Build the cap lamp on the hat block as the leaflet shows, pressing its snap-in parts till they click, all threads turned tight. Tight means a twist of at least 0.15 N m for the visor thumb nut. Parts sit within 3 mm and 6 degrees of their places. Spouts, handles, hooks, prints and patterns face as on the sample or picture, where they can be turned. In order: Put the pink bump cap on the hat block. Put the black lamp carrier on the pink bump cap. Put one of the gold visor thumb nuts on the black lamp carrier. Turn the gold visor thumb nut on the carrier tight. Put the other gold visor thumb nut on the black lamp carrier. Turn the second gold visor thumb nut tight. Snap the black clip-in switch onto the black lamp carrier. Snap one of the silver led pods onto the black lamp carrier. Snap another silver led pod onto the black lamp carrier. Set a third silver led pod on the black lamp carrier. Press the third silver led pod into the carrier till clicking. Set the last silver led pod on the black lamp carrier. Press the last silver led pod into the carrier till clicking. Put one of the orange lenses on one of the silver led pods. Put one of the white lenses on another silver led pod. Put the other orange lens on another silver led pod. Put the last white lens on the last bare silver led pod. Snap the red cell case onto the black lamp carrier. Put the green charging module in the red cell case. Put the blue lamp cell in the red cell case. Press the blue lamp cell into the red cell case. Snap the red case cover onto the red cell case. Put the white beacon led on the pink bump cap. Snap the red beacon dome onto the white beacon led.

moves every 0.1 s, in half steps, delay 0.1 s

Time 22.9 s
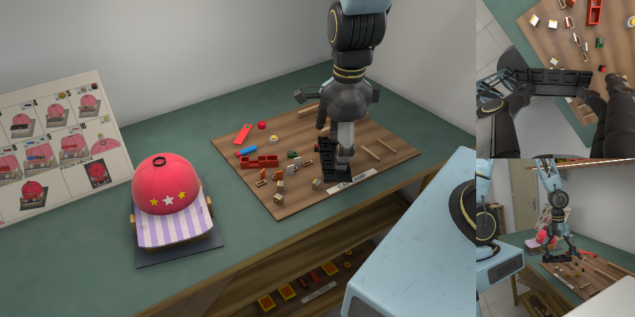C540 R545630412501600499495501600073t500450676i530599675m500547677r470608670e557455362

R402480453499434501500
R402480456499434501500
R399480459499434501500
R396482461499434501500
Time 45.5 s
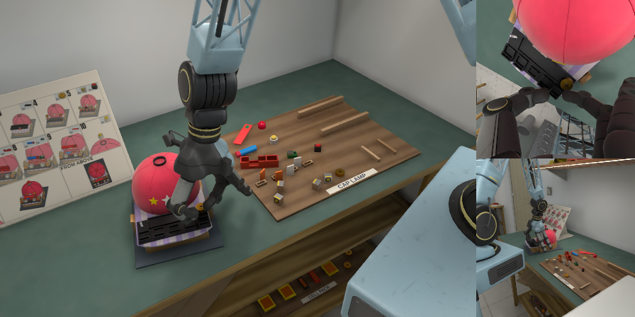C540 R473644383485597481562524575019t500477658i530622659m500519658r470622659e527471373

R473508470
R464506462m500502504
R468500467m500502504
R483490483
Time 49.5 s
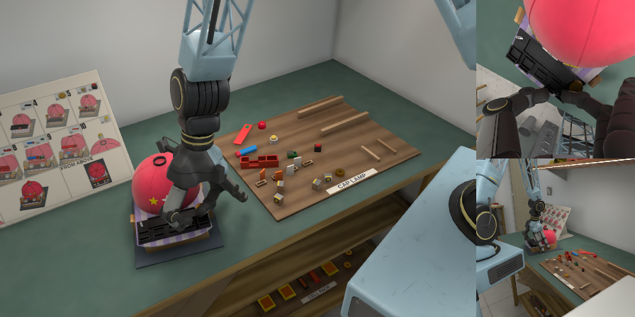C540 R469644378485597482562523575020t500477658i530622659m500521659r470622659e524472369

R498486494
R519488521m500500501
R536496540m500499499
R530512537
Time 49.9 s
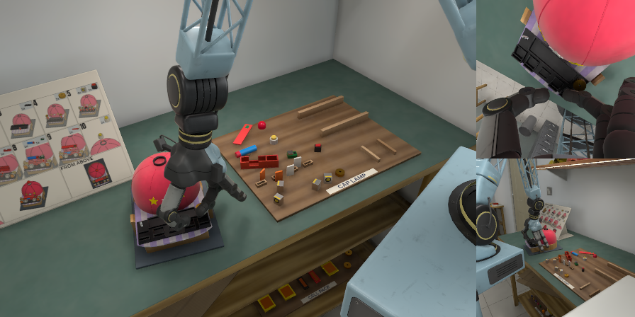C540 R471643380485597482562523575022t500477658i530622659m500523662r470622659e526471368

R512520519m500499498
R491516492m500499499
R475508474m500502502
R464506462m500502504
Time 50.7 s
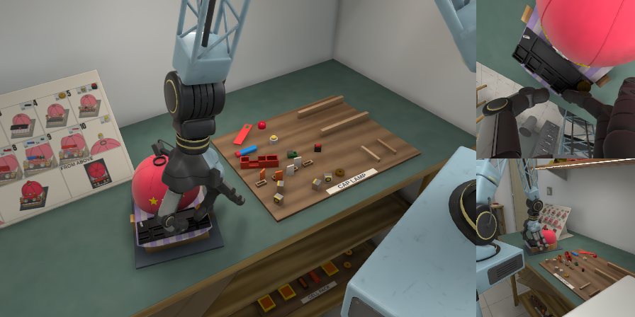C540 R468644377485597482563523575022t500477658i530622659m500522662r470622659e524471368

R535494539m500499499
R530512537
R512522519m500499498
R489518494
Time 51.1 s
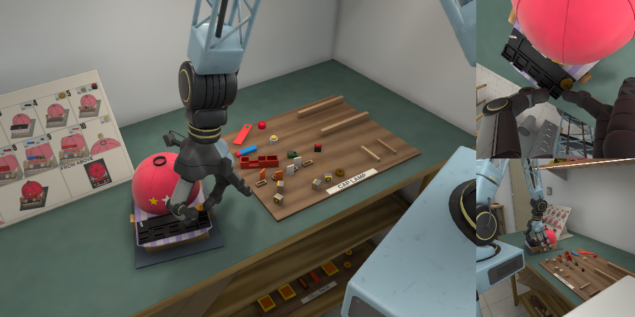C540 R473644383485597481562524575018t500477658i530622659m500519658r470622659e527471373

R475508474
R465506464m500502504
R464504465m500502504
R480494480
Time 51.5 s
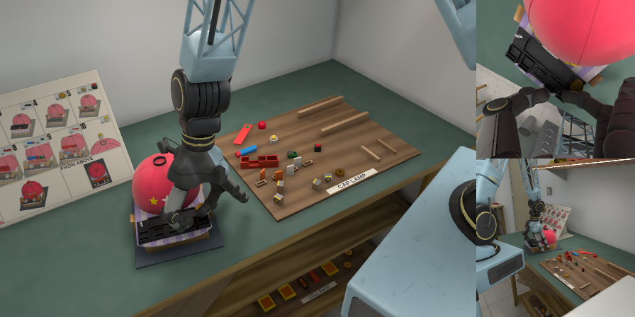C540 R469645378485597482563523575020t500477658i530622659m500521659r470622659e524472369

R497486497m500501503
R519486521
R535494539m500499499
R530512537
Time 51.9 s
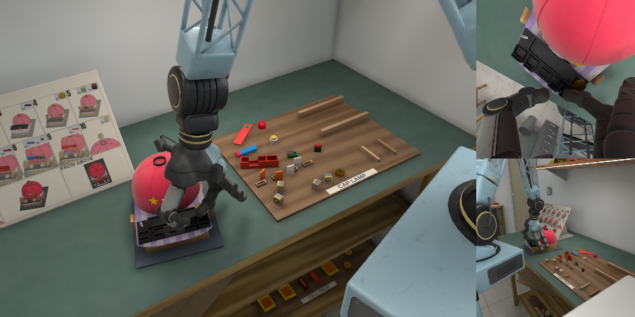C540 R472643381485597482562524575021t500477658i530622659m500522662r470622659e527470370

R510522520m500499498
R489516494
R475508474
R465506464m500502504
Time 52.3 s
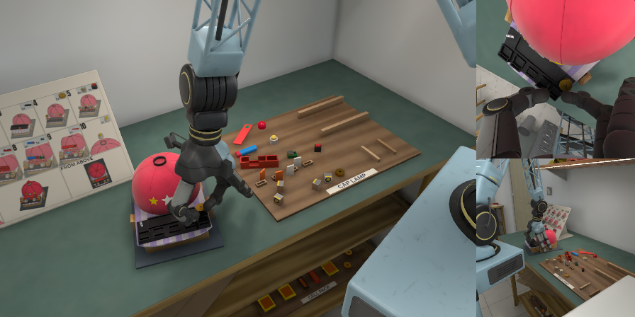C540 R473645382485597482562524575019t500477658i530623659m500520657r470622659e526472373

R464504465m500502504
R479492479
R497486497
R520488522
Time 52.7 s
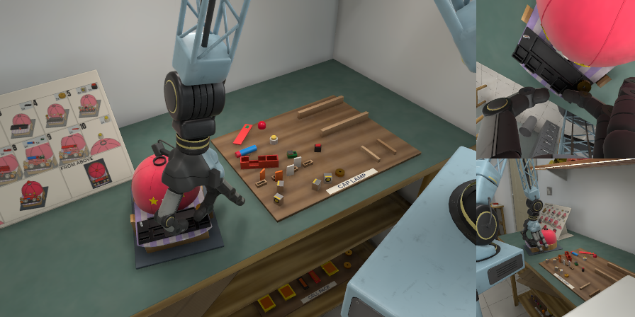C540 R468644377485597482562523575022t500477658i530623659m500522662r470622659e524471367

R535494539m500499499
R528500531
R512500513
Rm500499499
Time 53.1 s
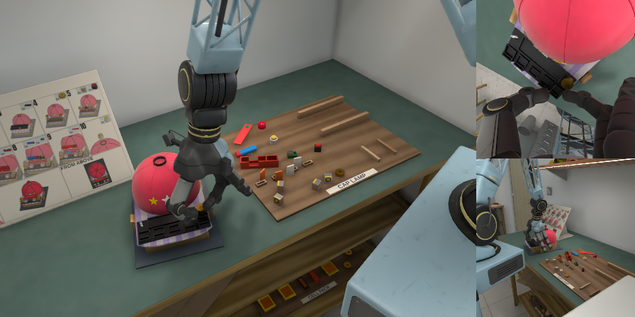C540 R473643383485597481562524575021t500477658i530623659m500522661r470622659e528470371

hold
hold
R501512504
R498522504
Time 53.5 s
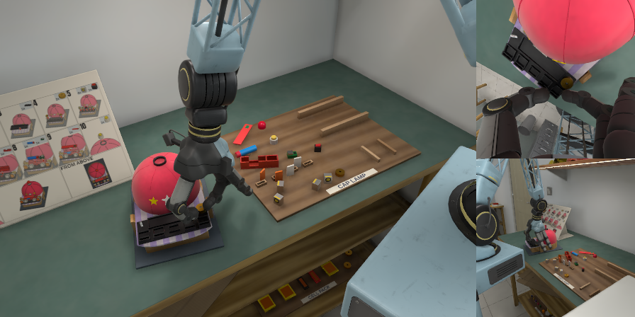C540 R473643383485597481562524575020t500477658i530623659m500521660r470622659e527471372

R489518494
R474506477
R465504467m500503504
R465502467
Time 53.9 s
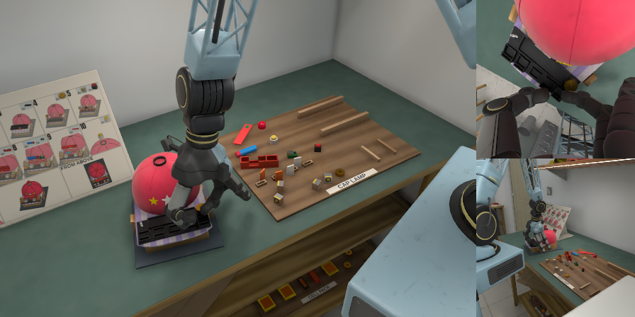C540 R470645379485597482562523575019t500477658i530623659m500520658r470622659e524472370

R480494480499500501500m500503504
R497484497
R520486522m500499501
R536496540m500498499
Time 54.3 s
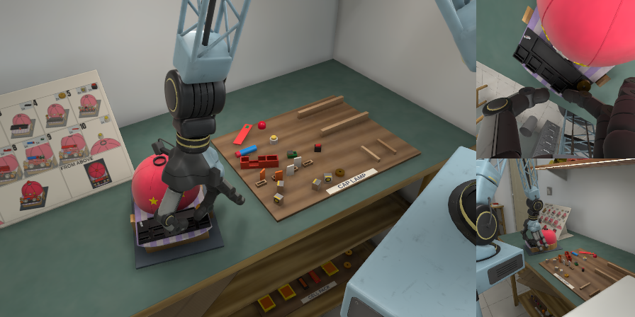C540 R469643378485597482562524574022t500477658i530623659m500523662r470622659e526471368

R530512537m500498498
R510522520
R489516494
R473508476
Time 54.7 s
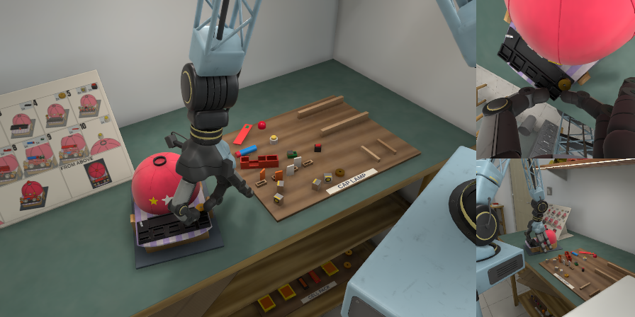C540 R473645383485597481563524574018t500477658i530623659m500519657r470622659e526472373

R464506465m500503504
R464502465m500502504
R479494479
R496486496m500499502
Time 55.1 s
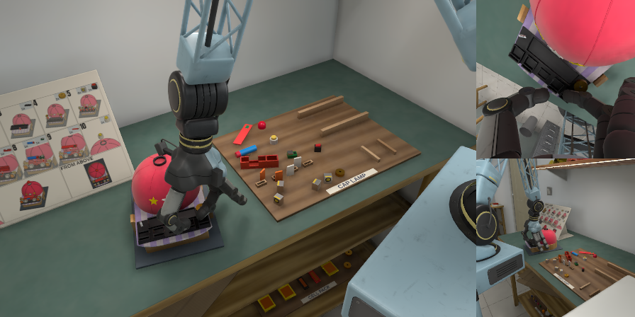C540 R469645377485597482563523574023t500477658i530623659m500523660r470622659e524472369

R520486522
R535496539m500498500
R528512537m500499499
R510522520
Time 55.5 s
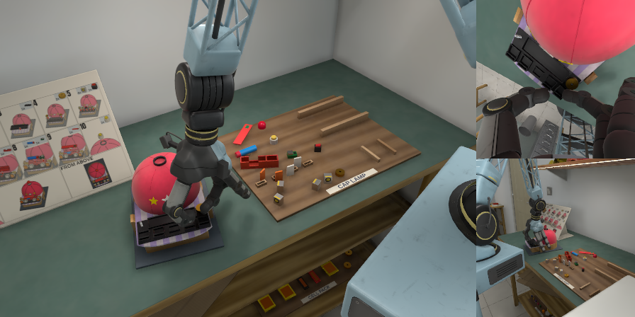C540 R473644383485597481562524574020t500477658i530623659m500521661r470622659e527471372

R489516494m500500499
R474508477m500503503
R465506464m500503504
R464506465m500501503
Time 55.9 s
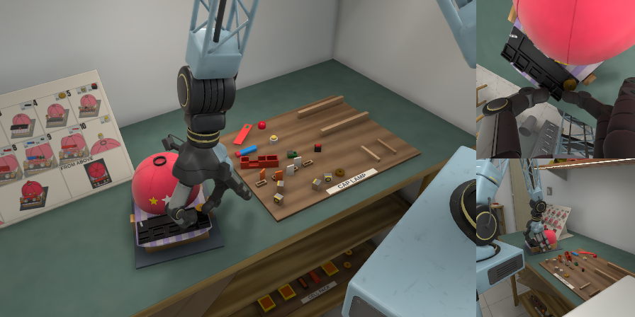C540 R471645379485597481563524574020t500477658i530623659m500521658r470622659e525472370

R477494477m500501503
R495486497m500500503
R517486522m500498501
R536496540m500498500
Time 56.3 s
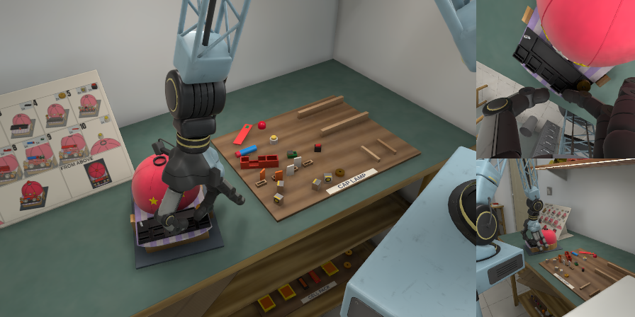C540 R469643378485597482563524574022t500477658i530623659m500522662r470622659e525471368

R529512536m500499499
R512522519m500499498
R489516494
R473508476m500504503
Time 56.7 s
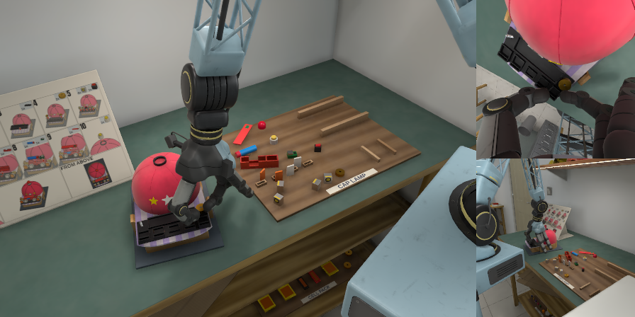C540 R473645383485597481563524574018t500477658i530623659m500519656r470623659e526472373

R465506464
R461508459m500499504
R480498475m500500504
R496486496
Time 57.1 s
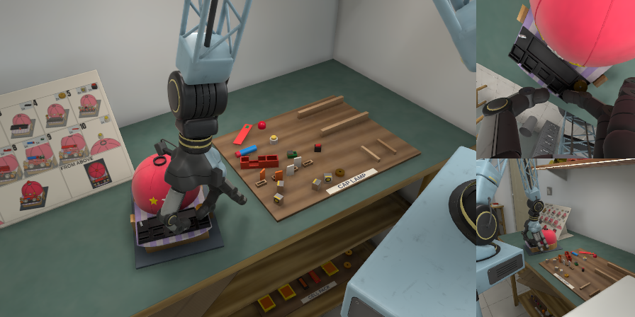C540 R468645377485597482563523574023t500477658i530623659m500524661r470623659e523472368

R519488521
R535496539m500498499
R528512537m500499498
R510520520
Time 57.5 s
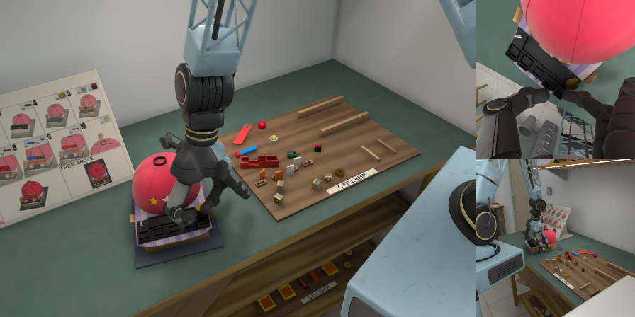C540 R473644383485597481562524574020t500477658i530623659m500521661r470623659e527471372

R489518494
R476510476
R465508464m500503505
R461508459
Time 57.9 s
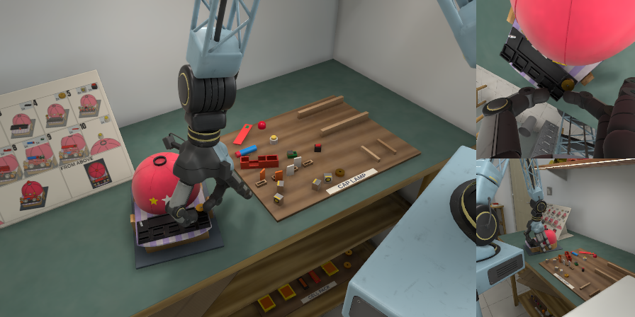C540 R472645381485597482563524574024t500477658i530623659m500524657r470623659e526472372

R475500472m500499505
R495488494m500499503
R520488522m500497501
R535496539m500497499
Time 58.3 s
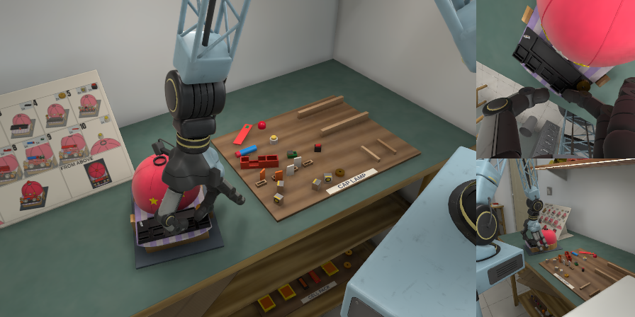C540 R470643378485597482563524574022t500477658i530623659m500522662r470623659e525471368

R529510536
R510522518m500500498
R489518494
R474510477
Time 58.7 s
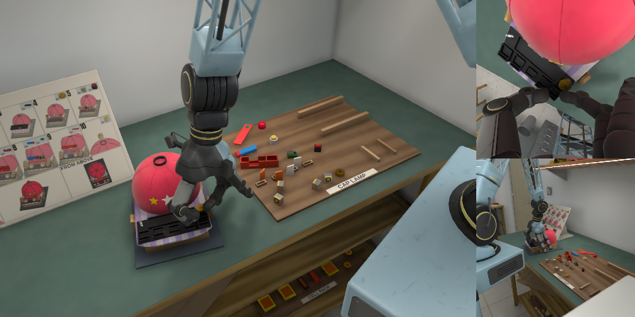C540 R473645383485597481563524574018t500477658i530623659m500518656r470623659e526472373

R464506465m500504505
R461508459m500500505
R476500473m500499505
R496488493
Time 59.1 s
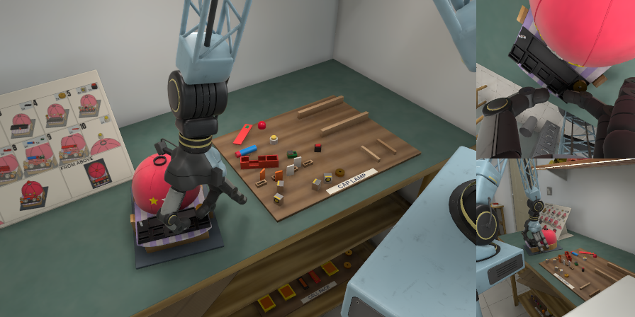C540 R469645377485597482563523574023t500477658i530623659m500524660r470623659e524472368

R520488522m500497501
R535494539
R528500531m500499498
R512502513
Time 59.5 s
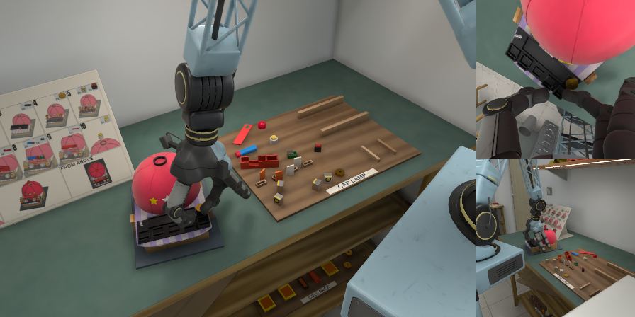C540 R473643382485597481562524574021t500477658i530623659m500521662r470623659e527471371

hold
hold
hold
R500510506500502500500
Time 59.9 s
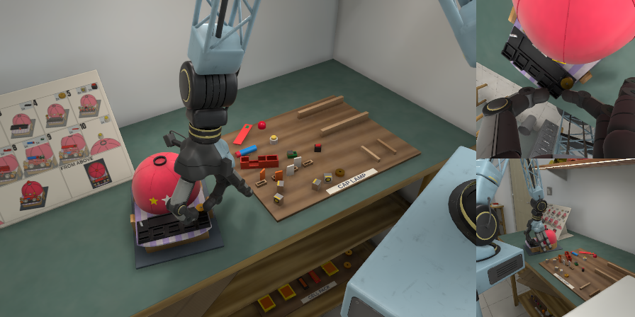C540 R473643382485597481562524574021t500477658i530623659m500521660r470623659e527471371

R497520505
R489516494
R474508477
R464506465500500500500m500502504
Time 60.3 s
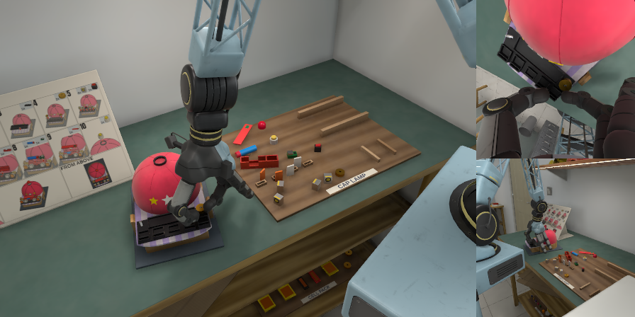C540 R473645383485597482563524574021t500477658i530623659m500521657r470623659e526472372

R461508462m500499504
R477500475m500499504
R495488494500496500500
R509488522509482495500m500497501
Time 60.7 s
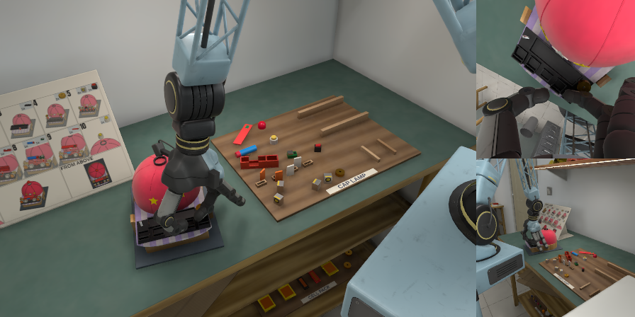C540 R468644377486597483563522574022t500477658i530623659m500523662r470623659e523471366

R516492539518466490500m500498499
R518500551526456485500m500499498
R520506552528458483500
R513508536521470487500
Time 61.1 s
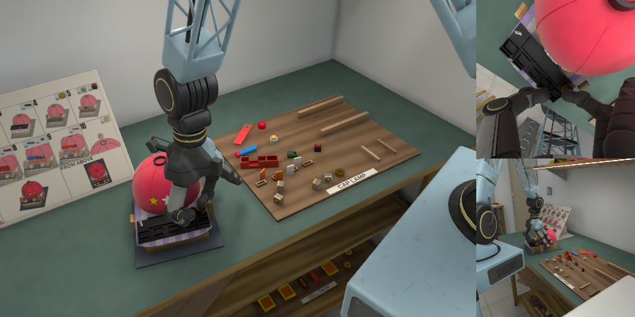C540 R472644386497600495543506590020t500477658i530623659m500521660r470623659e519472357

R506510519510484494500
R502510506
R501510501
hold
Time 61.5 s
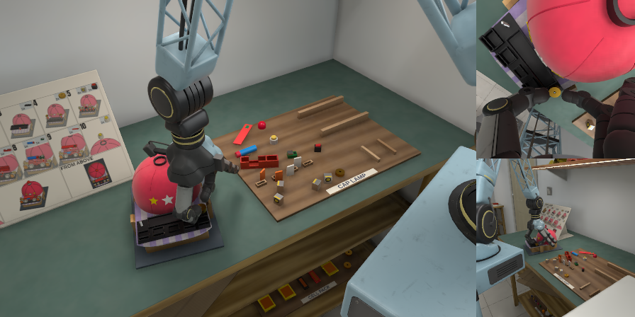C540 R473646389500600499537501593020t500477658i530623659m500521660r470623659e516473356

hold
R501500501
hold
hold
Rt500503500i500502498m500496500r500502498
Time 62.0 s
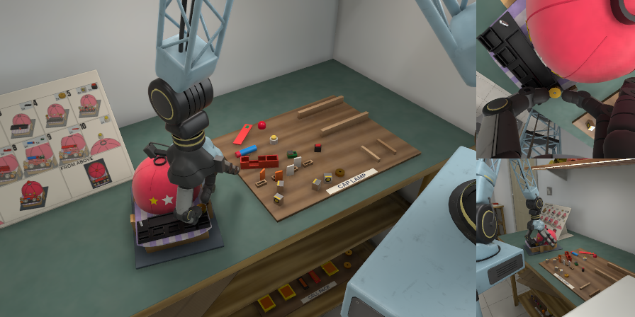C540 R473646389500600500537500593020t500477658i530623659m500521660r470623659e516474356

Rt500505500m500495500
Rm500495500
Rt500499499i500502498m500495500
Rt500502498m500494497r500502498
Ri500500499m500495497r500501499
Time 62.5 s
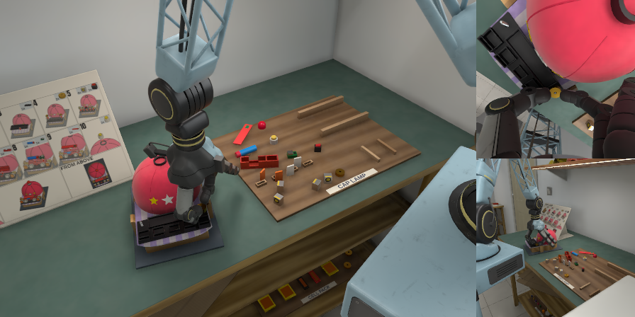C540 R473646389500600500537500593014t500479659i530622660m500517661r470622659e516474355

Rt500505498i500499500m500495497r500499500
R500500500501500499500
R501500501i500502498m500493497r500500499
Rt500506497i500503497r500502498
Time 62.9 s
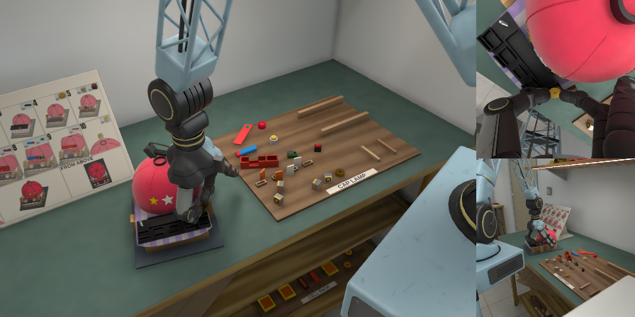C540 R473646389501600500537500593014t500479658i530616664m500517660r470616664e516474355

Ri500503497m500492496
Ri500503497m500491495r500504497
R500502500500502500500
R500500500500504500500t500507496i500504497m500489494r500503497
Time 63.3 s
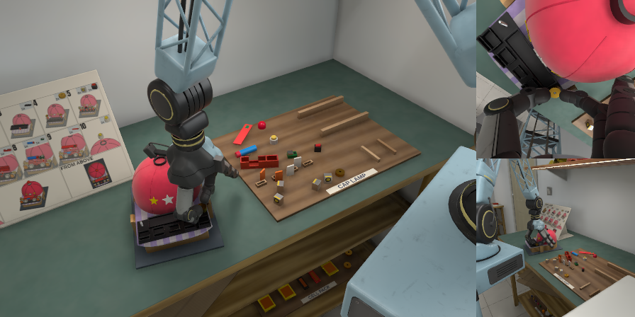C540 R473646389501600500537500593014t500479658i530613667m500517660r470617664e516474355

R500500500500508500500
R500500500500510500500t500508496i500504497m500488494r500499500
R500500500500518500500t500509495i500502498m500487493r500495504
R500500500500530500500m500486493r500493505
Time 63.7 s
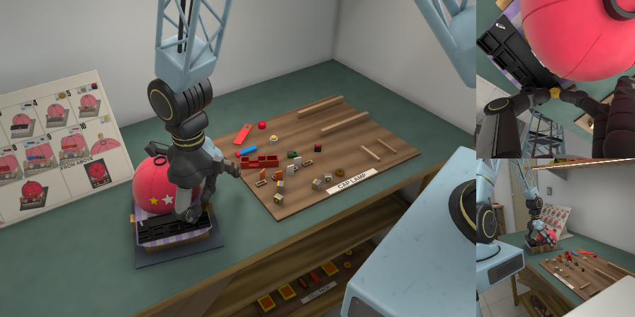C540 R473646389501600500542500591014t500479658i530616664m500516660r470617663e516474354

R500502500500546500500
R500502500500560500500t500510495i500502498m500485492
R501502501500572500500t500511494i500503498m500484491r500497502
R501502499500580500500
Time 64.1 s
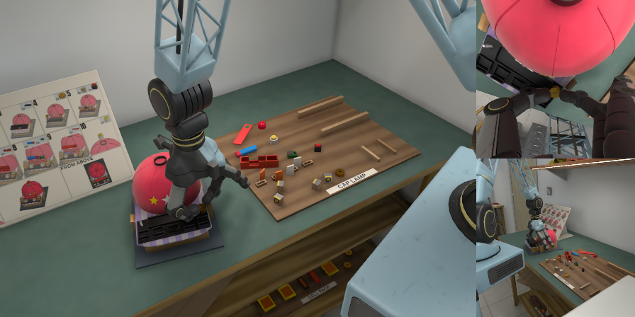C540 R473646389501600500575500567014t500479659i530611668m500516660r470610668e513475349

R501502499500580500500i500503497m500483490r500497502
R501502499500574500500
R501502501500556500500t500513493i500499500m500481489r500498501
Ri500494504r500498501
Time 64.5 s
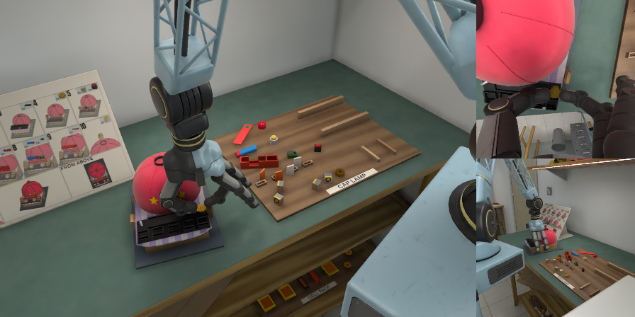C540 R473646389500600500597500523014t500479659i530613666m500516660r470607670e510476343

R501502501501508499500t500514492i500492505m500480488r500498501
hold
Ri500495503m500479487r500498501
R500502500500502500500
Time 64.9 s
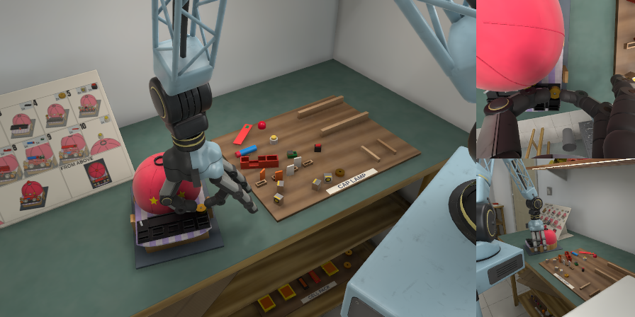C540 R473646389501600500598499520014t500479659i530606671m500516660r470605671e510476342

R501502501500508500500t500515491i500496502m500477486r500497502
R501502501500514500500
R501502501500512500500t500516490i500497502m500476485r500497502
hold
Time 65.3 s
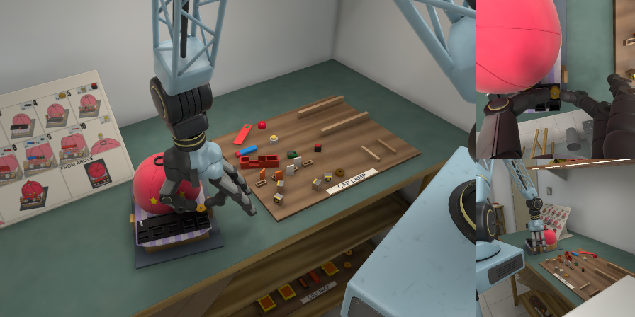C540 R473646389500600500599500513014t500479659i530602673m500516660r470602673e510477341

Rt500517490i500498501m500475484r500497501
hold
Rt500518489i500497501m500474483r500498501
R501502501500502500500
R501502501500506500500i500498501m500472482r500498501
R501502501500508500500t500519488i500498501m500472481r500497501
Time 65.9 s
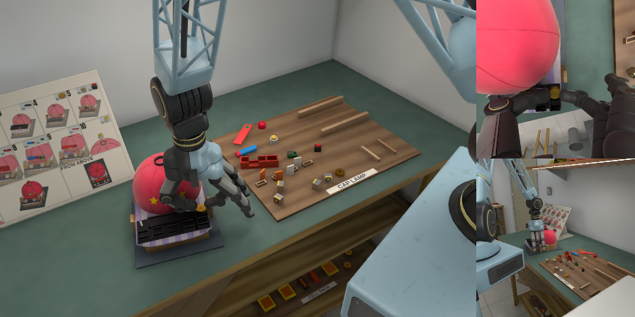C540 R473646389500600500599500512014t500479659i530598675m500516660r470598675e510477341

hold
hold
R501500499500498497500t500515491i500499501m500478486
R500498497500490497500t500505497i500499500m500492496
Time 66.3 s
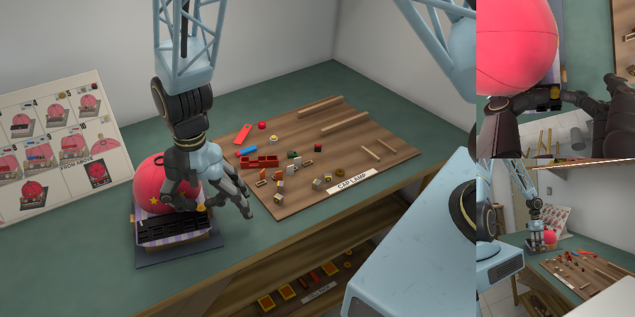C540 R473646389501600500599499511014t500479659i530597675m500516660r470596676e510477341

R500496497499466499500t500499500i500501500m500500501
R500496500500440500500m500501500
R500496503500414500500t500498500
R500498500500396500500m500502499
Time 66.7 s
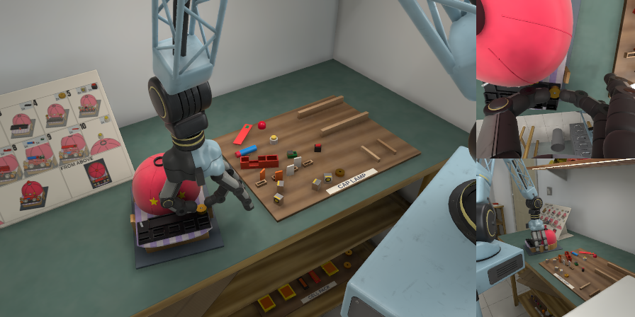C540 R473645389501600500588499547015t500478659i530598675m500517661r470596676e512475345

R499502501500390500500t500496500i500499500m500504500
R501506501499396499500t500498500i500513492m500504500r500514493
R499504501499432499500i500520488r500517491
Rt500501499i500516490r500516490
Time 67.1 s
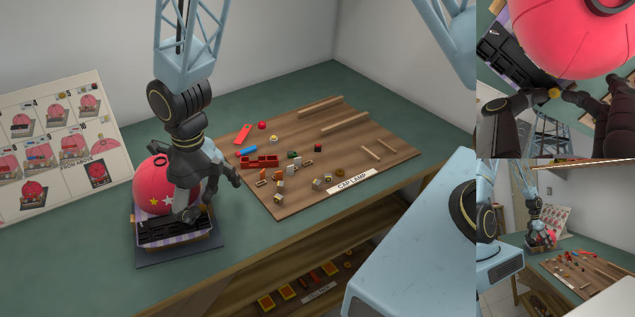C540 R473646389502600500539499592021t500476659i530609669m500521660r470607670e515474353

Ri500514490r500515489
Ri500509492r500512491
Ri500507494r500509493
Rt500504500i500503497m500496500r500504496
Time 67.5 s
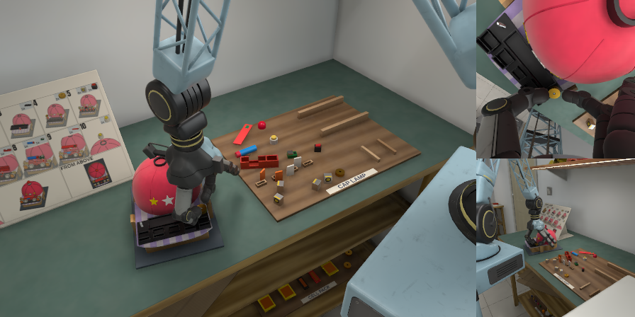C540 R473646389502600500538499593021t500477658i530621661m500521660r470623658e515474354

Rt500505500m500494500
Rt500501500
Rt500498500m500494500
Rt500503498i500503497m500494496r500504496
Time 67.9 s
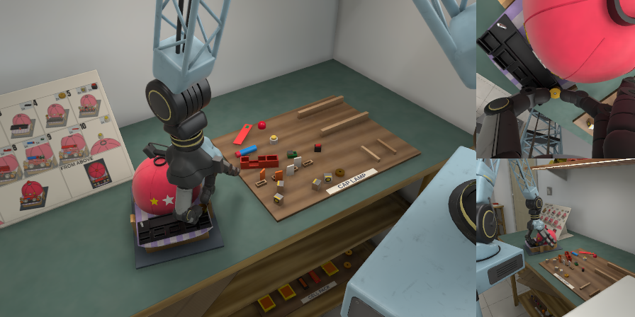C540 R473646389502600500538499592015t500478658i530621660m500516661r470620662e515474354

Rt500503498i500501499m500496497r500503498
R501502499500498500500t500505498m500495497r500502498
Rt500505498i500501499r500501499
R504500499499498501500t500506498i500500499m500493497r500499501
